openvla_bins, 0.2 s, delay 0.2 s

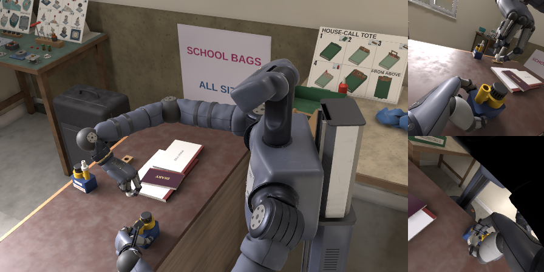R -246 181 1444, 5 83 55, 93 16 -33, 18, tips 15 29 124, 24 62 125, 6 62 125, -10 43 56, -22 41 51. L -205 326 1425, 44 7 90, 87 23 -44, 52, tips 16 -13 124, 24 -79 125, 6 -79 125, -10 -40 64, -21 -39 58. Base. Camera 1078, -5 -83 -55

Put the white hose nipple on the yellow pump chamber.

137 139 103 126 96 107 9 128 128 128 128 128 128 128 128 128 128 128 128 128 128 128 128 128 128 128 128 128 96 128 127 128 128 129 128 128 129 128 128 128 127 128 128 127 128 128 128
